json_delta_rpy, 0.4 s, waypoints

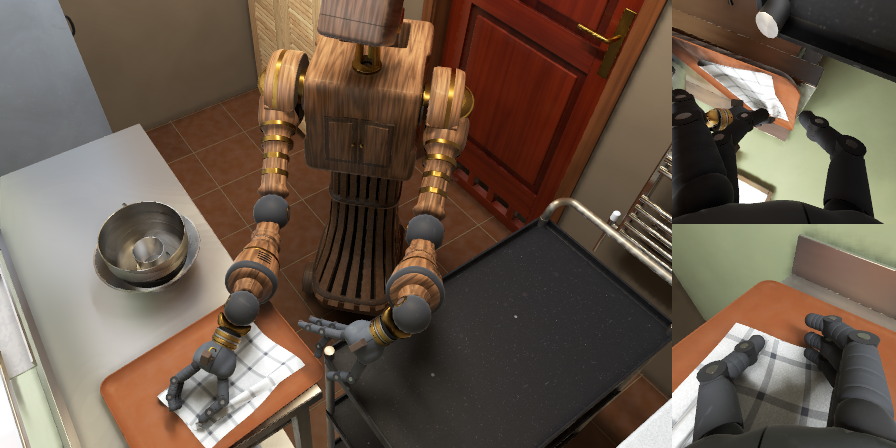R 921 -226 41, 87 -27 -41, -19 -96 21, 46, tips 0 -32 145, 23 32 146, 0 32 146, -23 31 147. L 780 37 69, 28 -69 -67, 68 63 -37, 35, tips 0 27 145, 23 -100 132, 0 -26 146, -23 -100 132. Camera 1288 154 1180, -62 -12 -77, -19 98 0

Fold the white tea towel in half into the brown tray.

{"right": {"position": {"x": -0.2, "y": 0.6, "z": -4.1}, "rotation": {"roll": -6.5, "pitch": 2.2, "yaw": 0.6}, "grip": 0.35, "thumb": {"thumb_x": 0.0, "thumb_y": 0.1, "thumb_z": 0.0}, "index": {"index_x": 0.0, "index_y": -2.0, "index_z": -0.1}, "middle": {"middle_x": 0.0, "middle_y": -1.3, "middle_z": -0.1}, "ring": {"ring_x": 0.0, "ring_y": -1.2, "ring_z": -0.1}}, "left": {"position": {"x": -0.1, "y": 0.1, "z": -0.1}, "rotation": {"roll": 0.1, "pitch": -0.1, "yaw": -0.1}, "thumb": {"thumb_x": 0.0, "thumb_y": -0.1, "thumb_z": 0.1}, "index": {"index_x": 0.0, "index_y": -3.6, "index_z": -3.6}, "middle": {"middle_x": 0.0, "middle_y": -0.1, "middle_z": 0.1}, "ring": {"ring_x": 0.0, "ring_y": -3.6, "ring_z": -3.6}}}
